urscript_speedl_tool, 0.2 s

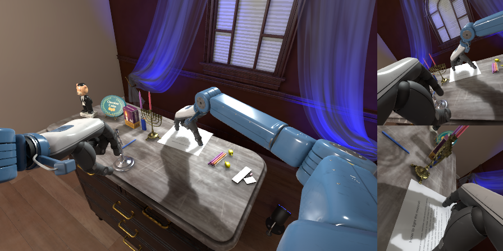R 14 549 765, 12 98 13, -70 -1 72, 100, tips 21 -16 175, 22 148 176, 9 62 105, -14 57 94, -30 55 84. L -204 375 394, 24 92 31, -11 34 -93, 19, tips 21 -38 177, 23 -95 178, 7 -62 105, -14 -57 94, -30 -56 84. Camera 567, 2 54 84, 100 -3 0

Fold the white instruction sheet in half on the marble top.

speedl(in_tool([0.000, 0.000, 0.000, 0.00, 0.00, 0.00]), a=5) # right
rq_move(69) # right
set_thumb([0.000, 0.000, 0.000]) # right
set_index([0.000, 0.000, 0.000]) # right
set_middle([0.000, 0.000, 0.000]) # right
set_ring([0.000, 0.000, 0.000]) # right
set_little([0.000, 0.000, 0.000]) # right
speedl(in_tool([0.000, 0.000, 0.000, 0.00, 0.00, 0.00]), a=5) # left
rq_move(220) # left
set_thumb([0.000, 0.000, 0.000]) # left
set_index([0.022, -0.002, 0.001]) # left
set_middle([-0.008, 0.000, 0.000]) # left
set_ring([0.000, 0.000, 0.000]) # left
set_little([0.000, 0.000, 0.000]) # left
